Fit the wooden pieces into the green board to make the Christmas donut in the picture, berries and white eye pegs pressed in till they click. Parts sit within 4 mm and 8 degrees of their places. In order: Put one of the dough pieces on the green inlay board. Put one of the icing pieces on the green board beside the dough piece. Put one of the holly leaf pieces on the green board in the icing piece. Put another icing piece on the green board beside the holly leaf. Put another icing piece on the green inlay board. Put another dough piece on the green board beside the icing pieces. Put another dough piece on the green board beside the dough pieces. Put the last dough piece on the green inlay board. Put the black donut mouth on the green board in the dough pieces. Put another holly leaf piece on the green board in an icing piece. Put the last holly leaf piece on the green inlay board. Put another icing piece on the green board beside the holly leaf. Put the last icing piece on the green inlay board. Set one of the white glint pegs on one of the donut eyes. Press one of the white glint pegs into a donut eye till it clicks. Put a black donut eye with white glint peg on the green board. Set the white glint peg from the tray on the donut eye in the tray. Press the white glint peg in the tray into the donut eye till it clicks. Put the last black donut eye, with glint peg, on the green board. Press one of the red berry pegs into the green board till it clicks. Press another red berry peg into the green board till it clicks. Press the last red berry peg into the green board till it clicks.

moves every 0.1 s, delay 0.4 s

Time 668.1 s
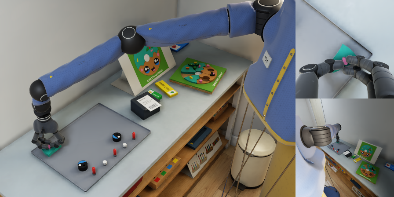C539 R385811544498600500400498508000t500487658i515512660m485505657e485684578

hold
hold
R504490501
R506481503
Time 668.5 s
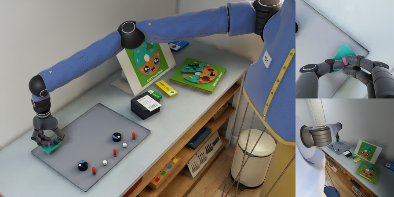C539 R385807544498600500400498508000t500487658i515512660m485505657e485682580

R511471508
R518469514
R527470523500502499500e502479548
R535475529500503499500e506480556
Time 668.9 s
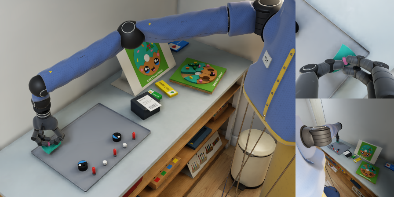C539 R386805544498600500400498507000t500487658i515512660m485505657e484679584

R542480536500504499500e512479563
R548485541500505499500e516483566
R553492544500506499500e521491567
R553496545500506499500e524497564
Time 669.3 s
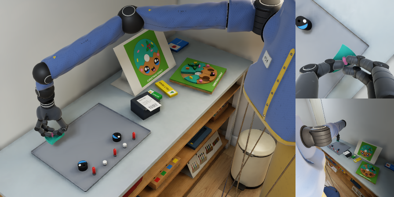C539 R394794551497600500400497509000t500487658i515512660m485505657e486668607

R553497546499505498500e528498562
R553499545499504498500e529500558
R553499545500505498500e531501554
R553499545500505499500e533501553
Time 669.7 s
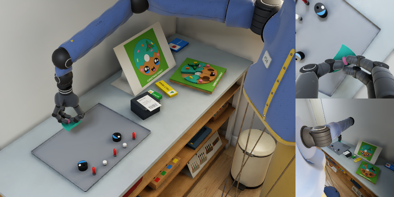C539 R414789568496600501401496516000t500487658i515512660m485505657e495662637

R553498545500505499500
R553499544500504499500
R552499545500504499500
R552499545500505498500e544501545
